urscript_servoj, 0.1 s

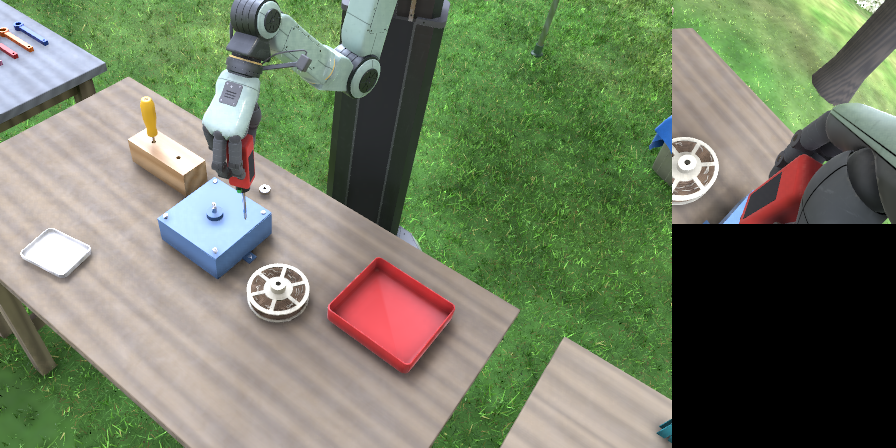R joints 33 8 128 14 -102 -16, 499 -193 262, -3 2 -100, 99 -16 -3, 35, tips 15 28 148, 31 81 150, 9 84 149, -14 52 68. Torso joints 783. Camera 1288 113 1021, -67 -10 -74, -22 97 7
servoj([0.5780, 0.1336, 2.2297, 0.2497, -1.7848, -0.2836])
rq_move(177)
set_thumb([0.015, 0.028, 0.148])
set_index([0.031, 0.081, 0.150])
set_middle([0.009, 0.084, 0.149])
set_ring([-0.014, 0.052, 0.068])
set_torso([0.783])

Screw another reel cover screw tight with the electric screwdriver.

servoj([0.5404, 0.2079, 2.1300, 0.1771, -1.7301, -0.1959])
rq_move(211)
set_thumb([0.020, 0.067, 0.135])
set_index([0.028, 0.062, 0.143])
set_middle([0.008, 0.064, 0.142])
set_ring([-0.013, 0.051, 0.068])
